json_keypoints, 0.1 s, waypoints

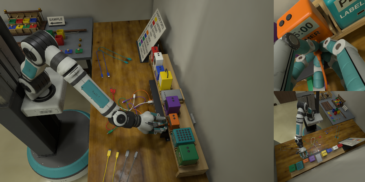R 702 -302 101, 87 1 -49, -49 0 -87, 5, tips 0 -15 143, 10 -4 146, 5 6 145, -6 7 145, -12 -3 147. Base. Camera 508 -710 906, 9 62 -78, 99 -13 1
{"arm": {"points": [597.3, -303.5, 159.6, 708.2, -302.3, 112.1, 696.1, -302.4, 90.3], "thumb": [0.0, -14.6, 142.8], "index": [10.1, -3.5, 146.3], "middle": [4.6, 6.4, 145.4], "ring": [-6.1, 6.5, 144.7], "little": [-11.8, -2.8, 146.8]}, "base": [0.0, 0.0, 0.000]}

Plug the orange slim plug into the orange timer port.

{"arm": {"points": [598.1, -303.6, 159.4, 709.5, -302.8, 112.6, 695.2, -302.9, 87.4], "thumb": [0.0, -2.1, 134.6], "index": [-18.4, 6.3, 124.4], "middle": [-11.8, -15.7, 123.9], "ring": [9.6, -13.7, 125.2], "little": [18.5, 6.1, 123.5]}, "base": [-0.2, 0.2, 0.000]}
